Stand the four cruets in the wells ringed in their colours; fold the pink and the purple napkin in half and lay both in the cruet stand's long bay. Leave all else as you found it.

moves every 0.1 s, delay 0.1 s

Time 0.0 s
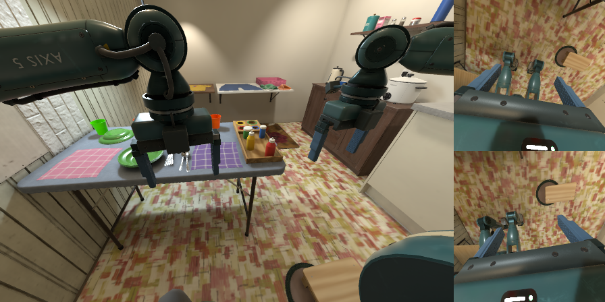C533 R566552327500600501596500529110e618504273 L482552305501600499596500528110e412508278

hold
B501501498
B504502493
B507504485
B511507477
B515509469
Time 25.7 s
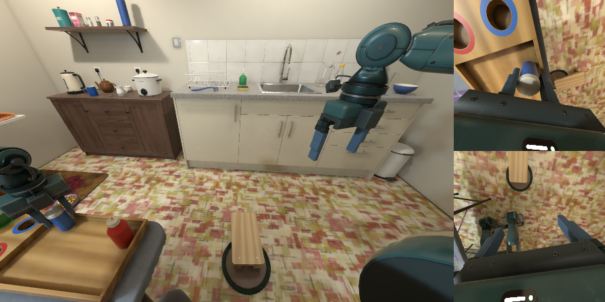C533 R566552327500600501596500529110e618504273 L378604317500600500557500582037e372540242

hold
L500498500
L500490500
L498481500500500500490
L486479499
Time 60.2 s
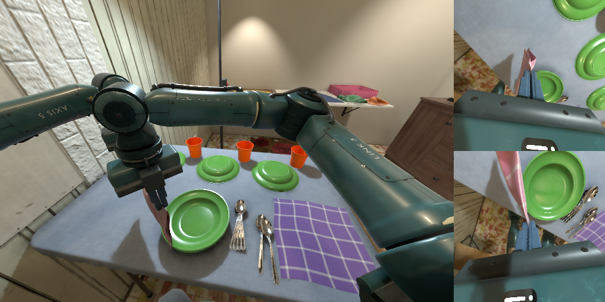C533 R465570303500600499581500559002e537525323 L439571338500600499581501559002e398528276

B487474430
L500500500501501500500 B487474430
L500500500 B488475433
B489478440
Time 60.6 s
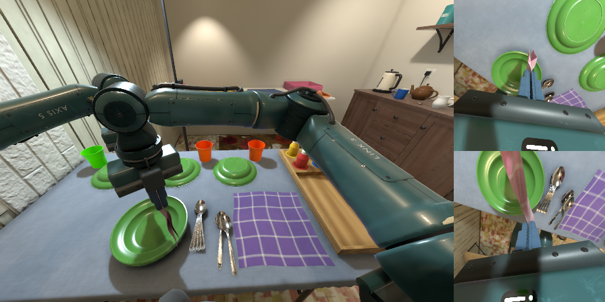C533 R465570303500600499581501559002e537525322 L439571338500600500581500559002e398528276

B491482451
B494487465
B497493481
B499497493
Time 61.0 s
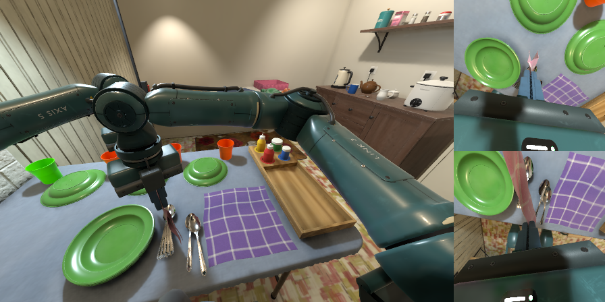C533 R465570303500600499581501559002e536525322 L439571338499600500581501559002e397528276

B501496494
B502490487
B503483479
B503478472
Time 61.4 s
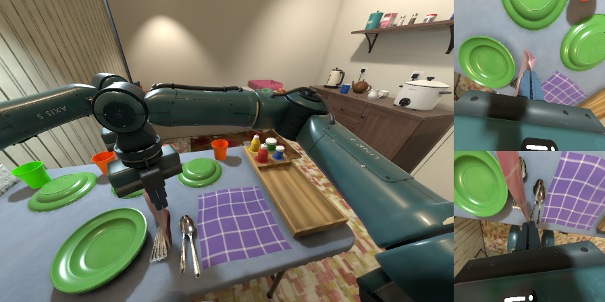C533 R465570303500600499581500559002e537525323 L439571338500600500581500559002e398528276

B504473466
B504470461
B505467458
B505465455
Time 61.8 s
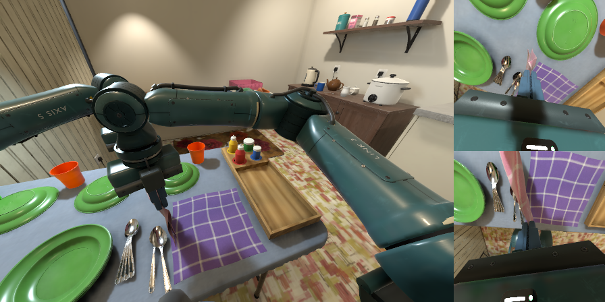C533 R465570303500600499581500559002e537525323 L439571338500600500581500559002e398528276

B505463453
B504463452
B504464454
B505465456
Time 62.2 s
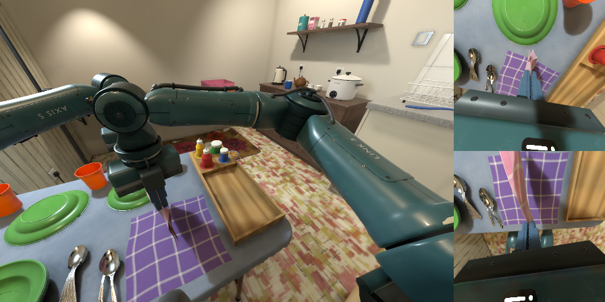C533 R465570303500600499581501559002e537525323 L439571338500600500581500559002e398528276

B505468458
B504471463
B503475468
B503480474
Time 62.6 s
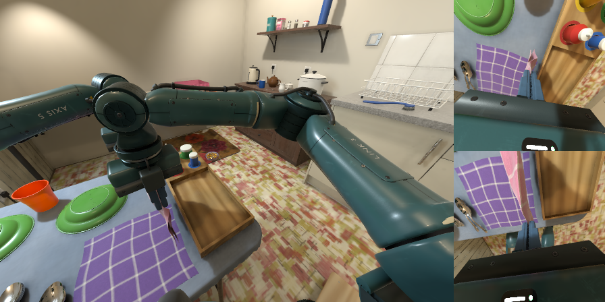C533 R465570303500600499581501559002e537525323 L439571338500600500581500559002e398528276

B502485480
B502491488
hold
R499500500
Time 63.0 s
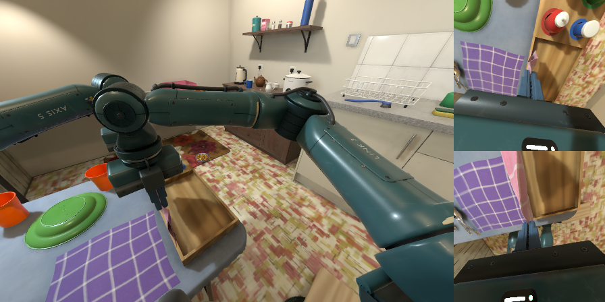C533 R465570303500600499581501559002e536525322 L439571338500600500581500559002e397528276

hold
hold
hold
hold
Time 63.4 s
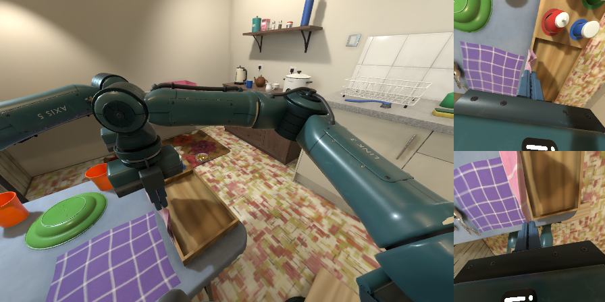C533 R465570303500600499581500559002e537525322 L439571338500600500581500559002e398528276

hold
hold
hold
hold
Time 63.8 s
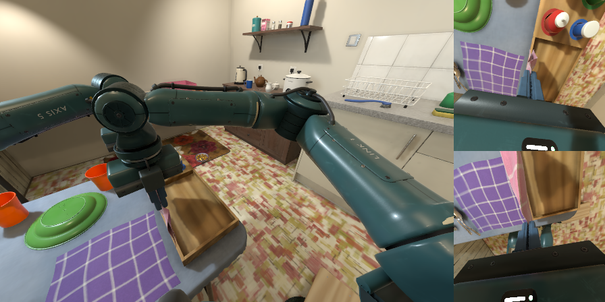C533 R465570303500600499581500559002e537525323 L439571338500600500581500559002e398528276

hold
hold
hold
hold
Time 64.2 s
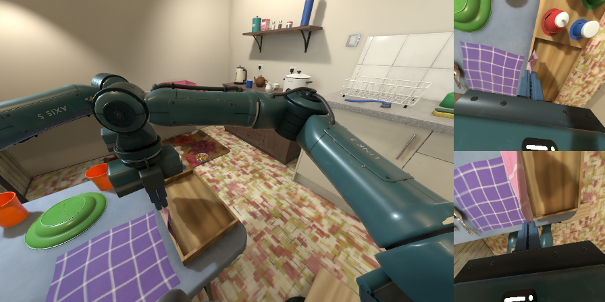C533 R465570303500600499581500559002e537525323 L439571338500600500581500559002e398528276

hold
hold
hold
R500511500 L499511500
R500523501501499500500 L499522501500499500500
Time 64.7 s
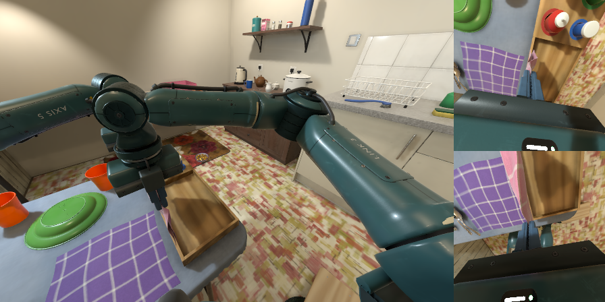C533 R465570303500600499581500559002e537526323 L439571338500600500581500559002e397529276

R502532504 L500531503
R505532506 L504532506
R514528511 L514528511
R522522516 L521522516
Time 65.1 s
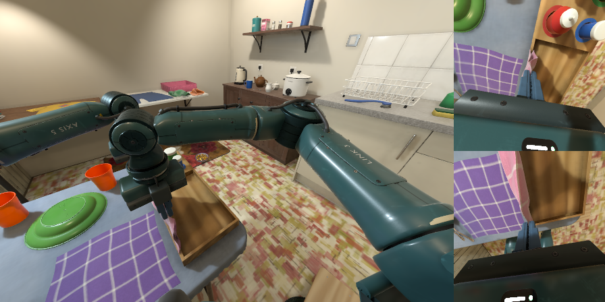C533 R466583305500600500580500560002e540533325 L440584340500600500580500559002e399535279

R526518519 L525518519
R526518519 L526517520
R525519519 L525519519
R524521518e526508501 L523521518
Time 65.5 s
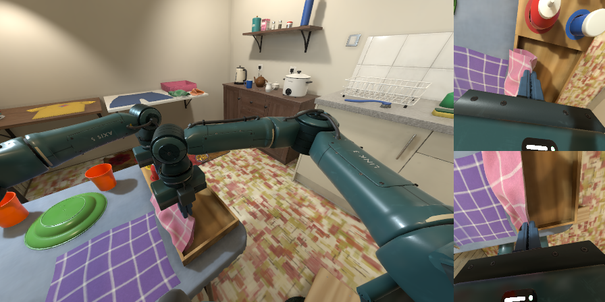C533 R477591313500600500580500560002e553538326 L451592348500600499580500559002e411539286

R522524515 L521524517501500500500
R520527514 L519527515
R519529514 L518529514
R518528513 L517528513
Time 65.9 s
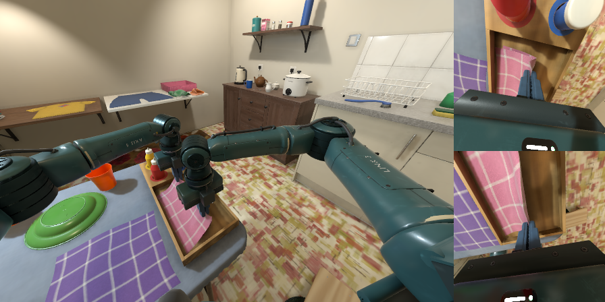C533 R486602320500600500580500560002e562543326 L460603355500600500580500560002e423544290

R515523511 L515523511
R511517508 L511517509
R506509504 L506509505
R502504501
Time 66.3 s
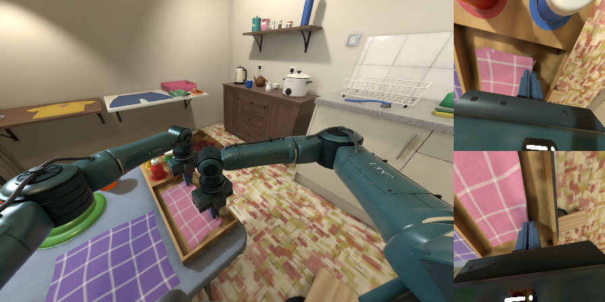C533 R492611324500600500580500560002e567547325 L466612359500600500580500560002e432549292

hold
hold
R500500500500500500518 L500500500500499500518
hold
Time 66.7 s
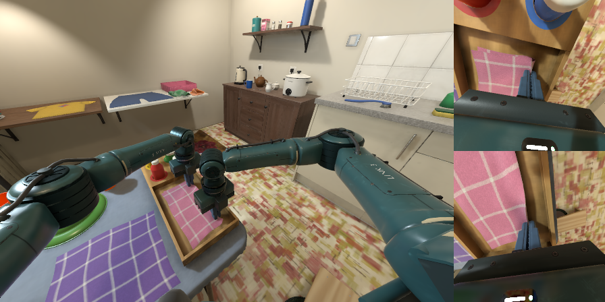C533 R492611324500600500580500560002e567547325 L466612359500600500580500560002e432549292

L500500500500500500500
hold
R500497500 L500498500
R499488500 L500489500
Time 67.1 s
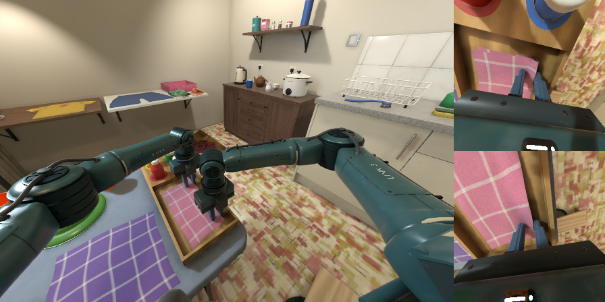C533 R492611324500600500580500560020e567547325 L466612359500600500580500560020e432548292

R499478500500500500524 L499479499500500500524
R496469496e497481502 L497469496
R491464490 L492464492
R481469478500501500500 L482469481
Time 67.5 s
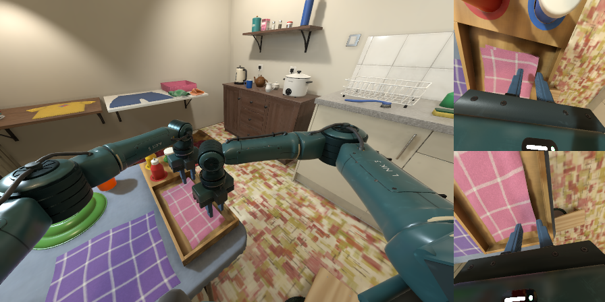C533 R491601323500600500580500560038e565540326 L465602358500600500580500560035e427542291

R472478467 L472477470500501500500
R467482462500501500500 L468481465
R467482462500501500500 L468481464499501499500
R468482462500501500500 L468481464
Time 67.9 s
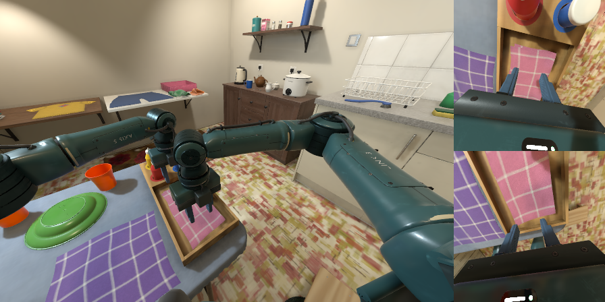C533 R479591309500600500581500559044e550536326 L453592346500600501581500559044e406537283

R467482462500501500500e457485493 L467481464499501500500
R467482462500501500500 L467481464499501500500
R468482463500502500500 L468482465499501500500
R469483464 L469482466499501500500
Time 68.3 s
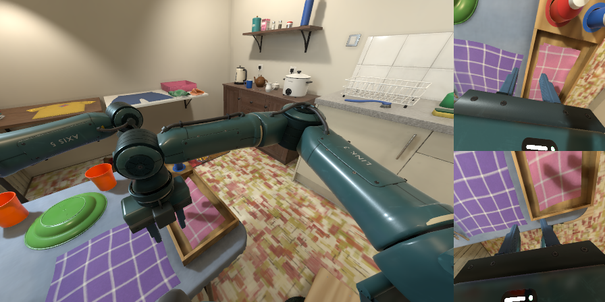C533 R465583293500600501582499557044e532530322 L439583331500600501582499558044e390534270

R472484467 L472484469499501500500
R478488474 L478487476499501500500
R485492483 L485492484
R493496492 L493496492
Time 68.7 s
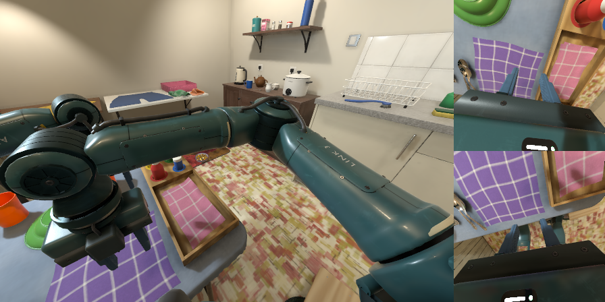C533 R455577280500600501582499557044e519527316 L428577319500600500582500557044e381533260

R498498497499501501500 L498499498
R500500500 L500500500
R500501500500500500500
hold
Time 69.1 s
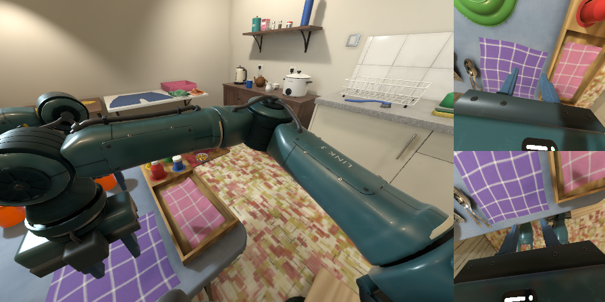C533 R453576278500600500583500556044e519527316 L427576318500600500582500557044e381533259

R500500500 B500501500
B498505501
B495513502
B493521503
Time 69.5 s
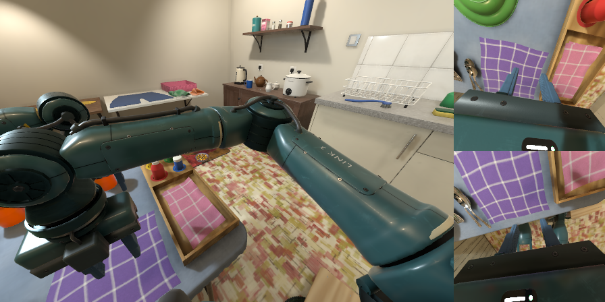C533 R453576278500600500583500556044e517527315 L427577317500600500582500557044e380533258

B492525504
B492523504
B494517503
B497508501
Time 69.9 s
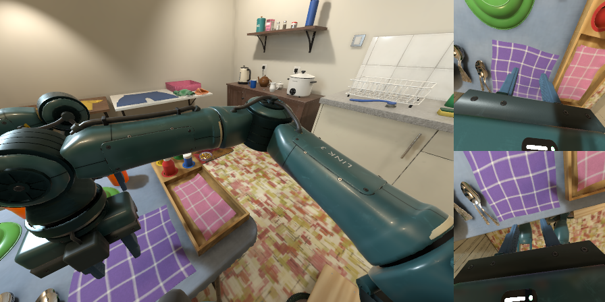C533 R454577278500600500583500556044e518527316 L427577318500600500582500557044e380533259

hold
hold
hold
hold
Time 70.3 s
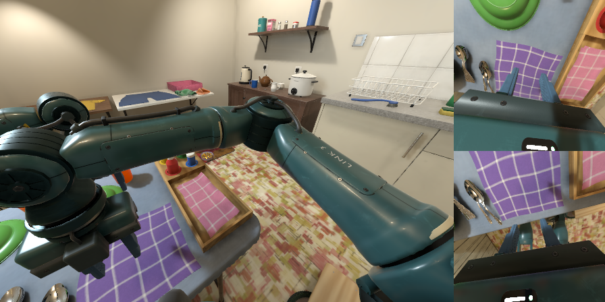C533 R453576278500600500583500556044e518527316 L427577318500600500582500557044e381533259

hold
R500511500 L500511500
R500523500500501500500 L500524500500501500500
R499536499 L500537500
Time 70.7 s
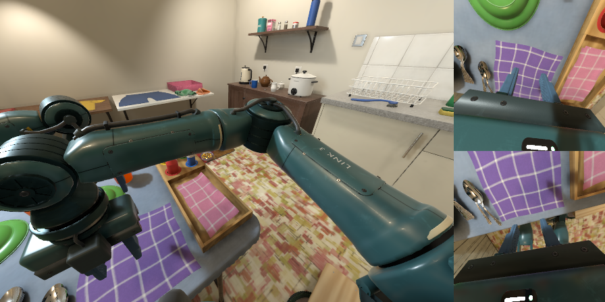C533 R453581278500600500583500556044e518529316 L427581318500600500583500556044e380535259

R499543499500501500500 L501545500500502500500
R499548499500501500500 L501550500500502500500
R499548499500502500500 L501550500500502500500
R499542499 L501543499
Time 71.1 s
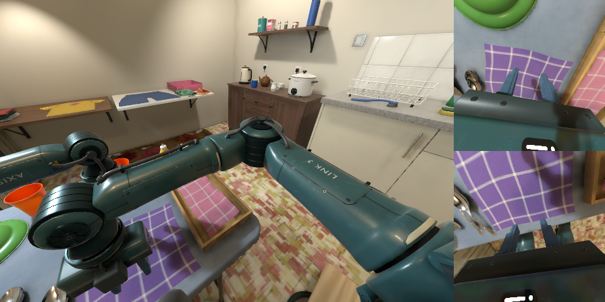C533 R453601278500600500584500554044e517540317 L428602318500600499584500554044e380544259

R500535499e499515499 L500536499501501500500
R500527500 L500527500
R500520500 L500520500
R500511500 L500511500
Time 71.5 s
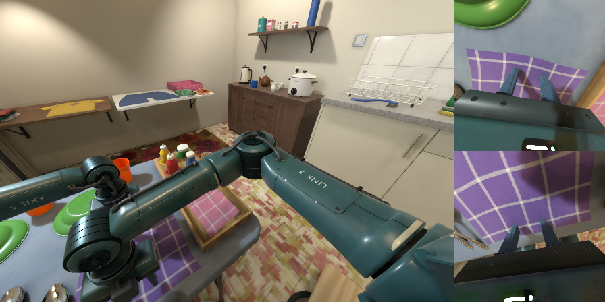C533 R453613278500600500584500553044e516546316 L428614317500600500584500554044e381549259

L500504500
hold
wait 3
R500501500 L500501500
R500502500 L500502500
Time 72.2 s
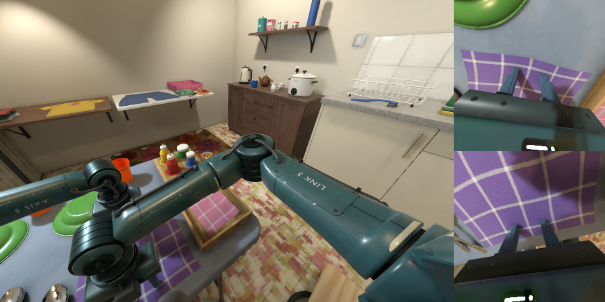C533 R453614278500600500584500553044e516546316 L428615317500600500584500554044e381550259

R500503500 L500503500
R500503500 L500503500
R500503500 L500504500
R500503500
